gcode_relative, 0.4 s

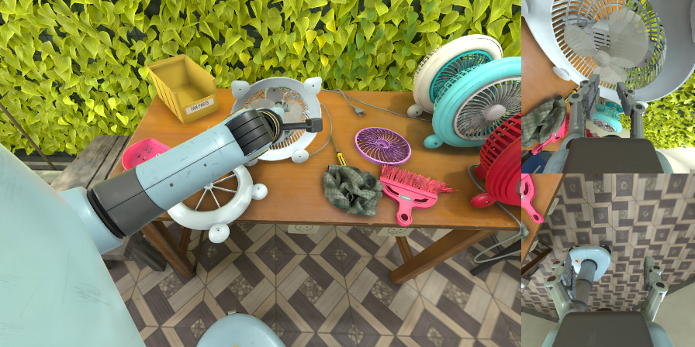R 516 -241 236, 0 0 -100, 0 -100 0, 104. L 487 353 163, 82 34 -46, 32 40 86, 30. Camera 123 56 515, 43 46 -77, 73 -68 0

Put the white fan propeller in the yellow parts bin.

T2 G91 G1 X9.1 Y4.6 Z-5.2 A-2.3 B-1.7 C1.4 S79.6
